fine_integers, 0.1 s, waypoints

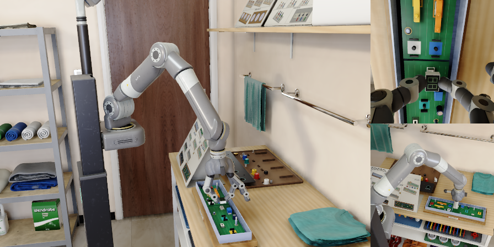R 361 -516 82, 7 -2 -100, 98 -19 7, 17, tips 0 -21 175, 30 95 176, 0 19 177, -30 94 176. Base. Camera -190 -1717 738, 31 92 -26, 94 -33 -4
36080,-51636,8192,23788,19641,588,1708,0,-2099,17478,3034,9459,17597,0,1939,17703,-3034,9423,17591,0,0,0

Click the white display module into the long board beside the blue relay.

35958,-51645,6804,23924,19693,525,313,0,241,16381,3034,9418,17580,0,-1747,15708,-3034,9432,17584,24,-2,-14
